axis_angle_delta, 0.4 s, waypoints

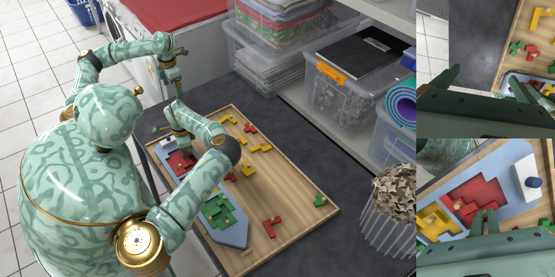R 414 160 53, 0 0 -100, 26 96 0, 10. L 494 383 170, 0 0 -100, -1 -100 0, 110. Base. Camera 131 -606 1014, 30 60 -74, 85 -52 -7

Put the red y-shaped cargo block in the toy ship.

right position: 0.0 0.0 -0.1; rotation: 0.55 0.74 0.39 0.1; gripper: 2.5
left position: 0.0 0.0 0.0
base: 0.0 0.0 0.0
